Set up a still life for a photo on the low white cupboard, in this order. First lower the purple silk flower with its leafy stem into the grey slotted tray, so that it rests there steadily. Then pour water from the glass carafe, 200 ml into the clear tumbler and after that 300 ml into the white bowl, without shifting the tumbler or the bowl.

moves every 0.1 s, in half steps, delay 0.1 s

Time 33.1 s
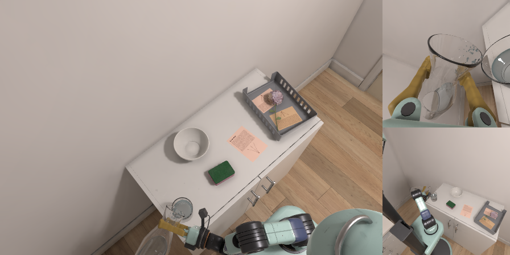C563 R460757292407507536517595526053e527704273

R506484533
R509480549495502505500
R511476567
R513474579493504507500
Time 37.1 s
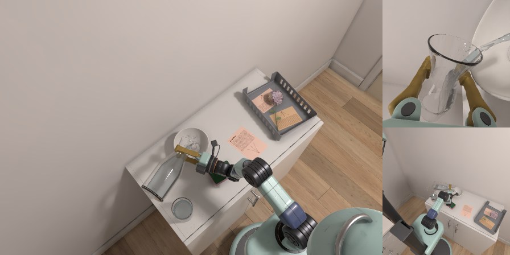C563 R469763360408499539498600497053e537717321

hold
R502496500495500505500
R502496500495500505500
R502496500493500505500
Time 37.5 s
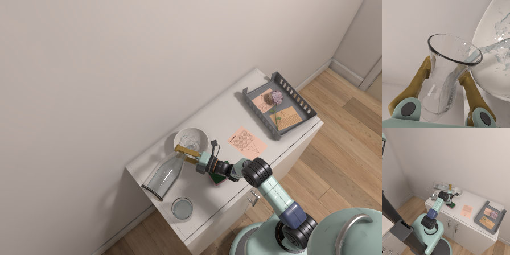C563 R469763360408499539497600496053e537717321

R504496499
hold
R504496499495500505500
R502494500493500505500
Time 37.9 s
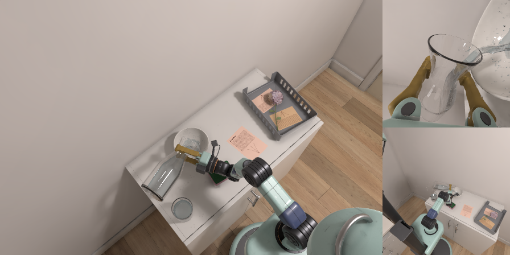C563 R470763360408498539496600494053e537717321

hold
R502496500495500505500
R504496499493500505500
hold
